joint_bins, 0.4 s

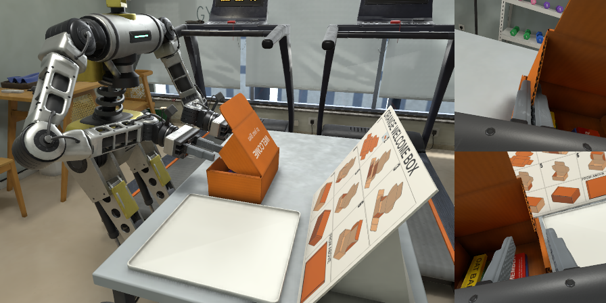R joints 16 49 -70 130 -48 -75 90, 408 -171 884, 98 -4 -22, -4 -100 -1, 44. L joints 17 16 -65 108 -51 -72 76, 460 24 875, 98 1 -21, 1 -100 2, 2. Torso joints 409. Base. Camera 706 -935 1219, -30 88 -38, 95 32 -1

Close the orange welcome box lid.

144 184 128 153 174 160 107 103 128 128 128 128 128 128 129 1 129 128 128 128
